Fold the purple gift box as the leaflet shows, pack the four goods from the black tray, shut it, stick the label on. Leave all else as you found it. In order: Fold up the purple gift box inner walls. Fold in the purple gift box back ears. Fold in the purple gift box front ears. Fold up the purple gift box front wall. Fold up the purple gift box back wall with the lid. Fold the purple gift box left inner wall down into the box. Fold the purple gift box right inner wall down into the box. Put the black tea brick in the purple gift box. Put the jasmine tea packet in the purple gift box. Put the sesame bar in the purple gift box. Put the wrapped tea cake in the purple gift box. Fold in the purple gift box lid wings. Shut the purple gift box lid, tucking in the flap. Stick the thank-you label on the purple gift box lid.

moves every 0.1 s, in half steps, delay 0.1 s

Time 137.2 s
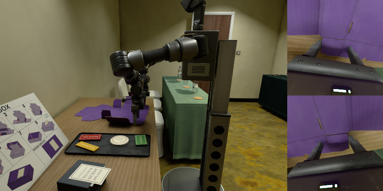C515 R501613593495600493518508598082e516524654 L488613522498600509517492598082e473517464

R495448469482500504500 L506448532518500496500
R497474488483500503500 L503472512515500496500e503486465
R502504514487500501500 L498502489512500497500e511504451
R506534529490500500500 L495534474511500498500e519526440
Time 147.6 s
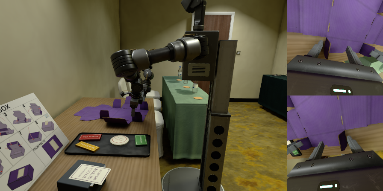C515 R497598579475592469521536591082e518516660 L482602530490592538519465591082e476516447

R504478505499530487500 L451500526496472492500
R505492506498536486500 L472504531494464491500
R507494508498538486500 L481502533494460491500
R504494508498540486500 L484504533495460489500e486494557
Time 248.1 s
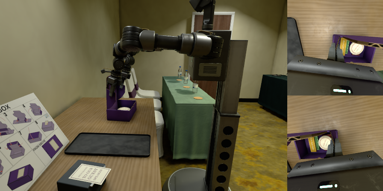C515 R457575587471596503509500600002e513494633 L447575532472596508527500596002e485489472

R520518490503530527500e497492488 L525518506508470526500
R528522493504516532500 L529522501508484533500
R529524494505506534500 L528524499507494535500
R528524496507502535500 L527526497505498534500
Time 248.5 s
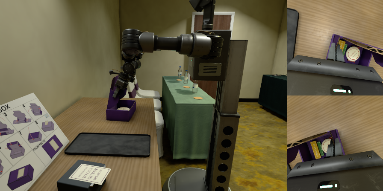C515 R462577585453587511527503596002e512492630 L452577533452587506509498600002e485492473

R525526496508500533500e493516472 L525526496505500534500
R524526498506500532500e488510462 L524526495504502532500
R524524498506500529500e488514449 L524524495505502531500e503520540
R522522497507498528500e488520442 L522522497504502528500e504514555
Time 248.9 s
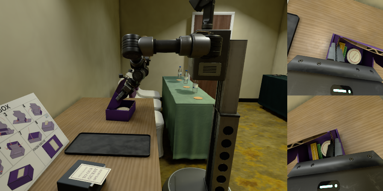C515 R466582584433573515526505596002e511496626 L457581532432573510510496599002e484498476

R514514498505498516500e492512454 L514514498503500517500e502502544
hold
L502502501500500500500
hold
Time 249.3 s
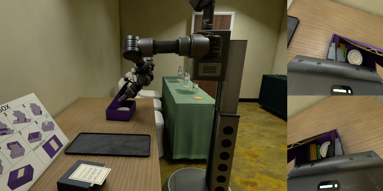C515 R468584584425565516525505597002e509498618 L459584532425565511511495599002e485499483

hold
hold
L502502501500500500522
hold
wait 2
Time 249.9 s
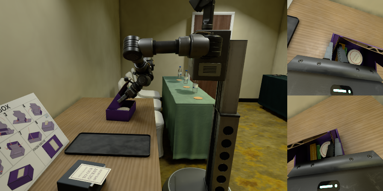C515 R468584584426565516525505597002e509498618 L459584532425565511511495599023e485500484

hold
hold
L510488500500500500509e500482517
L527468500e508450546
L536454492510498493505e505422524
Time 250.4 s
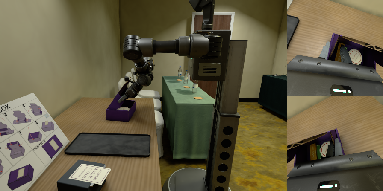C515 R468584584426565516525505597002e509498618 L460583532425565512511495599033e485499485

L538452478528494479500e498426432
L533458465548492466500e497456322
L527464460562490456500
L522464464569488454500
